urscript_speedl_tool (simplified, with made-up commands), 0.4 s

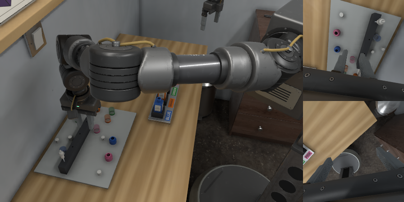R 308 611 1231, 0 100 0, 68 0 73, 110. L -202 659 588, 1 100 1, -97 1 23, 30. Base. Camera 815, 2 68 73, 100 -3 0

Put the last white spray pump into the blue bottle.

right: speedl(in_tool([0.000, 0.000, 0.000, 0.00, 0.00, 0.00]), a=5)
right: rq_move(0)
left: speedl(in_tool([0.163, 0.101, 0.019, 0.00, 0.00, 0.00]), a=5)
left: rq_move(185)
set_base([0.000, 0.000, 0.000])
